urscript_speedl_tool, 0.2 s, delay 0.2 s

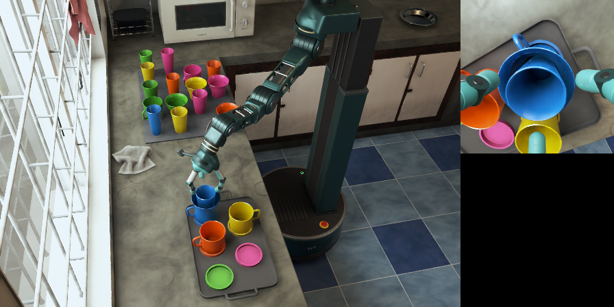R -76 1193 1081, -7 100 -6, 73 9 67, 81, tips 0 -49 152, 43 25 152, -42 24 152. Base. Camera 1375, 1 69 72, 100 -1 0

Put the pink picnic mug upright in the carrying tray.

speedl(in_tool([0.270, 0.058, -0.004, -0.02, 0.06, 0.59]), a=5)
rq_move(75)
set_thumb([0.000, 0.000, 0.000])
set_index([0.000, 0.000, 0.000])
set_middle([0.000, 0.000, 0.000])
set_base([0.000, 0.000, 0.00])
